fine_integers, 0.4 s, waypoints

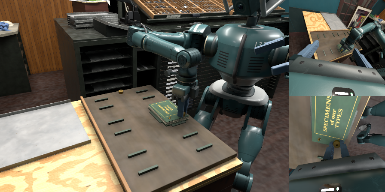R 413 -115 82, 1 0 -100, -100 5 -1, 21. L 438 106 336, 37 -83 -42, -88 -45 13, 110. Base. Camera 1039 117 490, -74 -48 -47, -55 84 2
41306,-11453,8209,-21597,22710,-51,2066,43840,10583,33571,19325,-10749,11247,11000,0,0,0

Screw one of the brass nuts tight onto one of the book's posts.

41306,-11453,8209,-23971,20181,-35,3566,43855,10590,33564,19329,-10747,11245,11000,9,-5,1
